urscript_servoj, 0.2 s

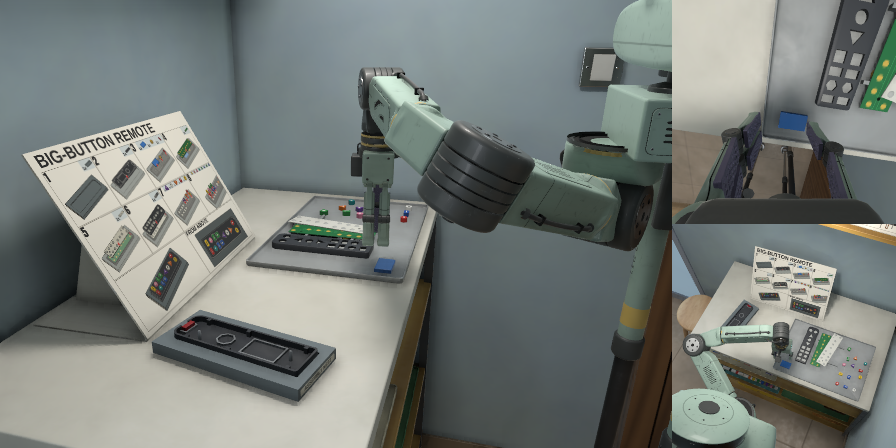R joints -60 106 70 125 -114 -97 -77, 580 -42 85, 0 1 -100, 13 -99 -1, 58. Torso joints 597. Camera 444 846 419, 22 -92 -34, -97 -23 0
servoj([-1.0395, 1.8456, 1.2173, 2.1895, -1.9942, -1.6970, -1.3505])
rq_move(131)
set_torso([0.597])

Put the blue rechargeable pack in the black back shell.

servoj([-1.0070, 1.8042, 1.2562, 2.2548, -1.9537, -1.6611, -1.3183])
